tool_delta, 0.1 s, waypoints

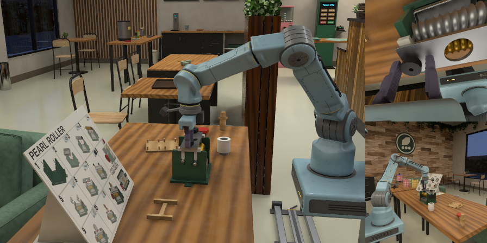R 23 406 1212, 1 100 0, 21 0 98, 39. Base. Camera 547, 0 27 96, 100 0 0

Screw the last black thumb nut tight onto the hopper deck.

R511494500500499419500 B500500500
